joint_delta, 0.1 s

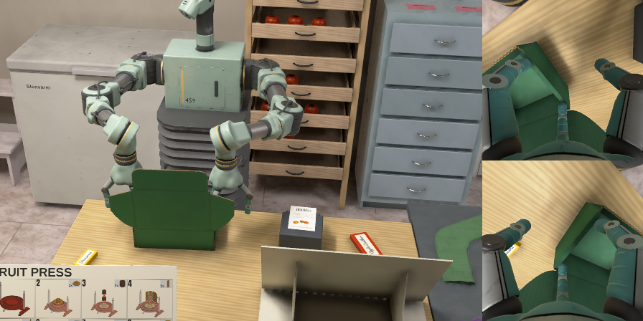R joints 96 14 -89 52 -127 118 85, 641 -132 897, -1 0 -100, -5 100 0, 108, tips 0 -62 147, 54 31 147, -54 31 147. L joints 92 18 -81 60 -136 124 91, 628 147 895, 0 0 -100, -5 100 0, 108, tips 0 63 147, 54 -31 147, -53 -31 147. Torso joints 247. Base. Camera 2087 317 1938, -85 -7 -51, -10 100 2

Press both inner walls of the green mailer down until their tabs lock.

R479502505500496477510500t500500500i500500500m499500500 L480503504505496483509501t500500500i500500500m500500500 B500500500
